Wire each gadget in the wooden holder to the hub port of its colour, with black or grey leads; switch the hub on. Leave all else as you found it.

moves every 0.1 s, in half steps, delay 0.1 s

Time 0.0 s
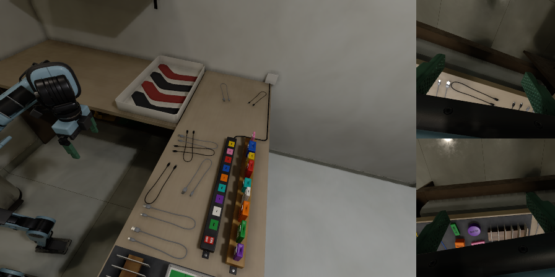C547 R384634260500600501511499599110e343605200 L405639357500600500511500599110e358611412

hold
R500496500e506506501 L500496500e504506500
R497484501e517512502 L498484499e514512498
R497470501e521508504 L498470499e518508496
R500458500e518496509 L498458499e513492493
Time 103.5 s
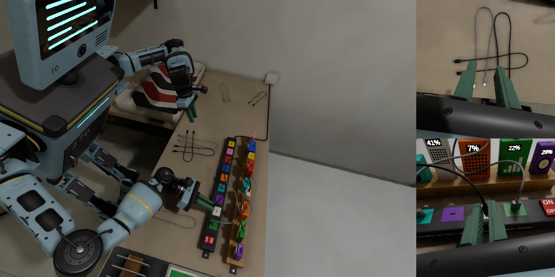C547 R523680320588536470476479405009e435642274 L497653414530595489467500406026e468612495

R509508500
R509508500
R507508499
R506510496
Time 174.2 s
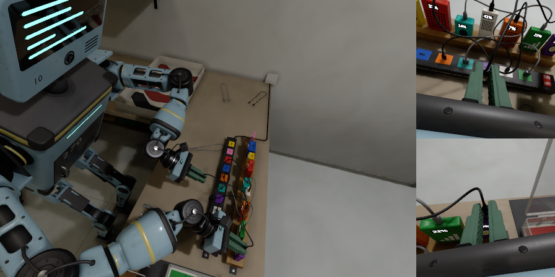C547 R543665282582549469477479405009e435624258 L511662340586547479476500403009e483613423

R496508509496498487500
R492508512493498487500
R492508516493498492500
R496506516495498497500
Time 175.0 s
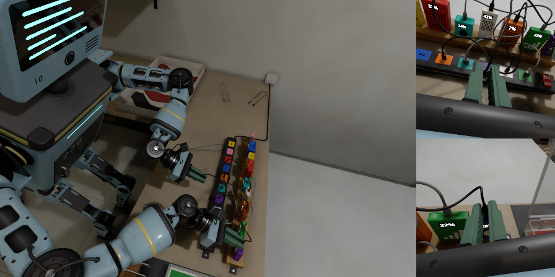C547 R542665286586537466475472407009e435628259 L512662340586547479476500403009e483613423

R500508504524498496500
R498512499528498494500
R498514495527498496500
R497518492521498497500
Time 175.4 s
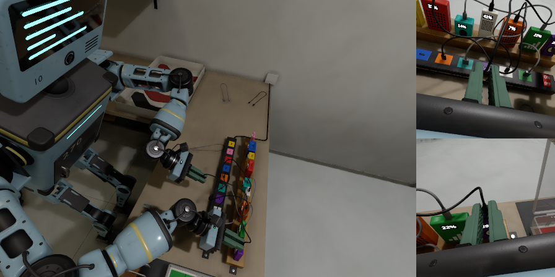C547 R542665285589538473475490404009e432630256 L512662340586547479476500403009e483613423

R496520489516500499500
R497524492513500504500
R498528495511500510500
R499528497508500515500
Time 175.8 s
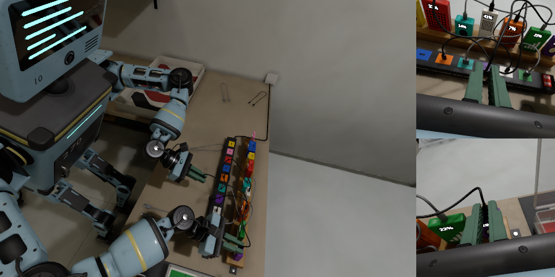C547 R541667283589540477475499403009e430631254 L512662340586547479476500403009e483613423

R500530500506500519500
R500530500
hold
R497530501499498497500
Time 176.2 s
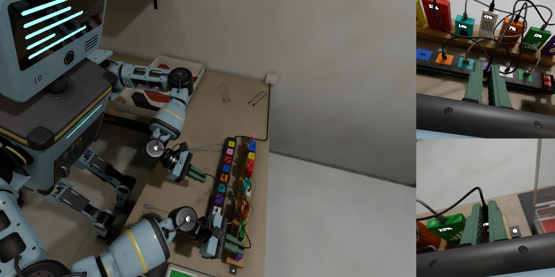C547 R542667283586545477475500403009e431629254 L511662340586547479476500403009e483613423

R497530501496498485500
R497530501495500479500
R497530501496500482500
R499530502497500492500
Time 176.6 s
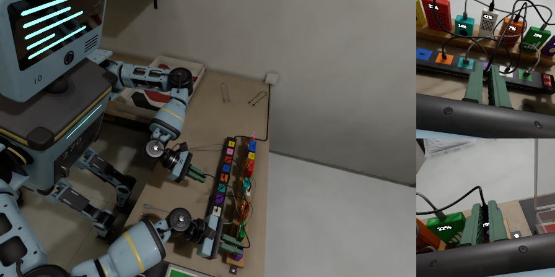C547 R541667283593527476475500403010e428636253 L511662340586547479476500403009e483613423

hold
R502528501
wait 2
R502524501502498505500
R500518500501500503517
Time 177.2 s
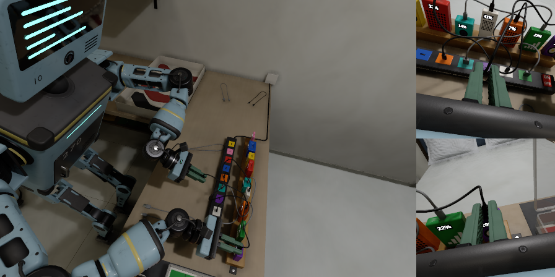C547 R541667283594525476475500403009e428637253 L511662340586547479476500403009e483613423

R500512500
R501500498499500502500
R496498498
R493496501500500500500
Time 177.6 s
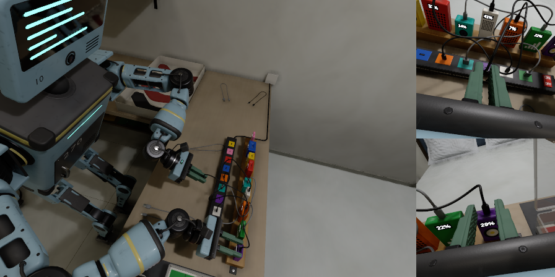C547 R541667283594525475475499403026e428637253 L512662340586547479476500403009e483613423

R482492504
R467488508e488490485 L500500500
R451484504e477486475
R438482503e467488468
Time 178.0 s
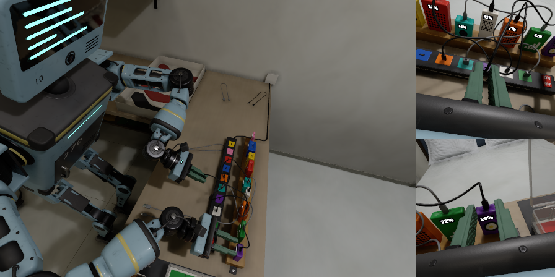C547 R534665284594525475475499403026e424635249 L512662340586547479476500403009e483613423

R424478495
R417476492501500503500
R411478494503500513500 L502504501
R411482498504498522500 L501508503
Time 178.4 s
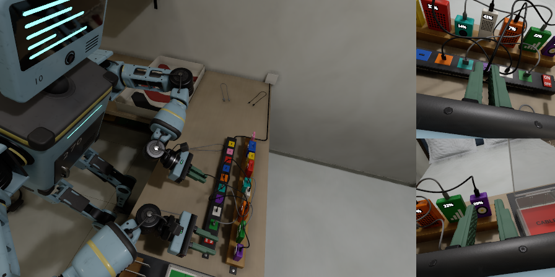C547 R516660283592529476475499403026e413632240 L512662340586547479476500403009e483613423

R415486504509496536500 L503514504
R414490511512496548500 L503516504
R413490517511494555500e476442481 L504520504
R411488518510494556500e480444486 L504522504
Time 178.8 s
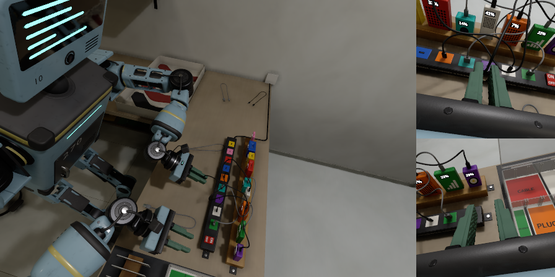C547 R496657285579559482479498402026e406621234 L513666341586547479476500403009e483615423

R411488518512494555500e484454492 L506528505
R411488518512494555500e486458493 L508534506
R414488515512496553500e494466499 L508536506
R419486515511496550500 L507534508
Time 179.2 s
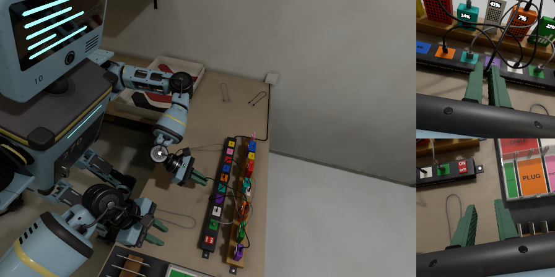C547 R477655288550586490483499401026e402613233 L514672342586547479476500403009e483619424

R437488513507496539500 L505528507
R460494509505498525500 L504518504
R482496504504498513500
hold
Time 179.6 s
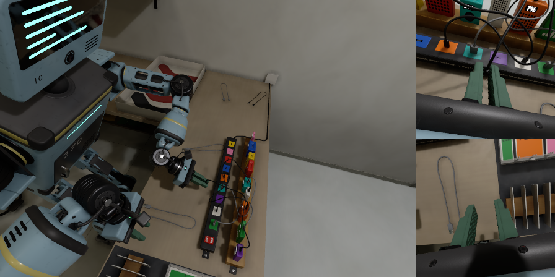C547 R467653290532595495486500401026e402610233 L515677343586547479476500403009e483621424

R500500500 L500500500
hold
L501500498
L510502489506500501500
L522504479513500502500
